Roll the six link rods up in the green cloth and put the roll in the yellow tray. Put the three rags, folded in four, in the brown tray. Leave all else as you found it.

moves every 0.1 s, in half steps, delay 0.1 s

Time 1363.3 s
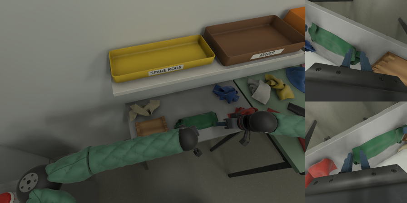C558 R586679324464587532407466486022e729643281 L540679314519588543409533473025e410628251

R501486496497502500500 L497486495
R500492497497502500503
hold
R498496499500500500500
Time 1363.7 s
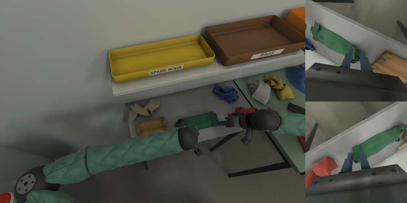C558 R587677323464588531407466489025e729642282 L539677313519588543410533472025e409627251

hold
R500498497
hold
hold
R498496499500500500505 L498498499498498499505
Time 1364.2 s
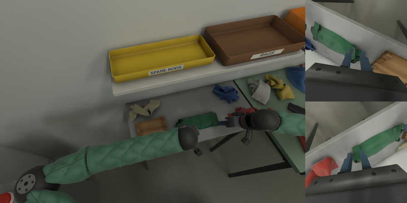C558 R587677323464588531407466488025e729642281 L539677313519588543410533472025e409627251

R497496500497506500500 L499498502497492497500
R496496502496514499510 L500496503494486498510
R496496505493518499500 L500496503494482498500
R496496505490522499505 L499496504493480496506
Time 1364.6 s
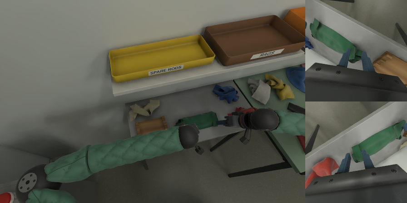C558 R586677324466589531406466497035e727642283 L540677314517589541413533463035e411627253

R496496505490524499500 L498496506490476496500
R495494506490526499506 L499494507490474496505
R496494507489528498500 L501494508490472496500
R496494507487530500506 L501496508488470495506
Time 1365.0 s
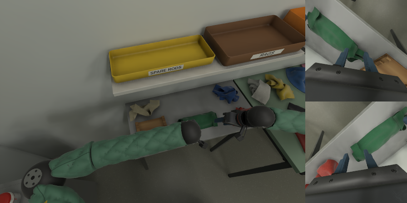C558 R586676326472592529407467517046e723642287 L540677316512592537422532446046e414627256

R495496509487532500500 L498496509488468495500
R493496508486532498505 L499496507488466495505e520498520
R493494508486534498500e469498526 L501494508487466494500
R496494507486534498505 L499494510485466495506
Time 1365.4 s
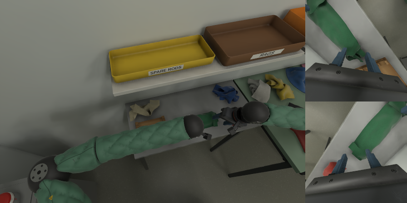C558 R585676328479595525414470541057e718642291 L540677318508595531439529426057e417627259

R495492506486534498500 L499494510485466495500
R493494508486534498506 L501496508487466494505
R493494508484534500500 L501494508487466494500
R492494506484536500505 L501494508488464495505
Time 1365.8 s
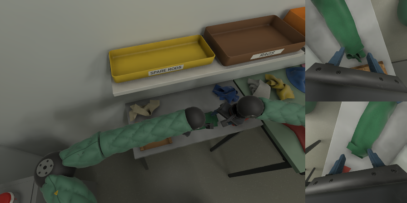C558 R584676330485597520425476561068e715642294 L540676320505597524457524413068e420627262

R495494506486536498500 L502494507487466497500
R495494506486532498505 L502496507485468495505
R492494506487530500500 L501494508487468494500
R492496506487530500506 L501494508488468495506
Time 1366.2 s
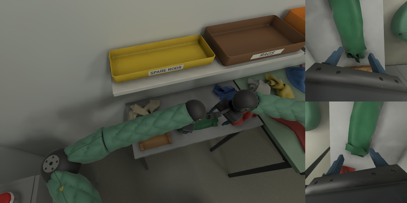C558 R583675332490599512445485582078e709642298 L540675323504599514484514402078e423628265

R493494505489530498500 L502494507490470496500
R496494505489528498506e481502513 L502496507490472496506
R496494505490526499500 L502496504491476495500
R495494503490524499505 L500494506491476495505
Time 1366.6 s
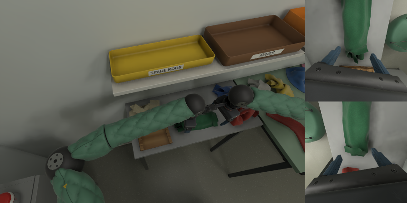C558 R582675333492600506461492592090e707642300 L541675324504600508502508400090e425629266

R495494503490522499500 L502494504493478496500
R495496503492518501505 L502494504493480496505
R496496502494514500500 L500496503494484498500e506502505
R496496502496512499500 L499496502496488499500
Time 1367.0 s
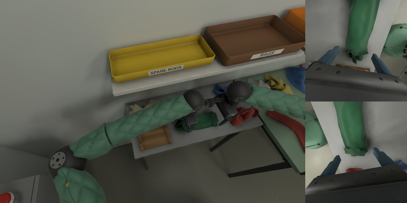C558 R581674334493600500476498597100e704643302 L541675326506600502519501402100e426630267

hold
R497496497
hold
hold
R498502499 L500504497
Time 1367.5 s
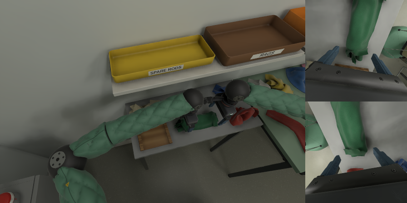C558 R581674334493600499479500598100e704643302 L541674326506600502521500402100e426629268

R497510497 L500510497499500502500
R495516496500500497500 L501516498
R495518496501500496500 L501518498500500503500
R495520496501502496500 L501520496499500504500
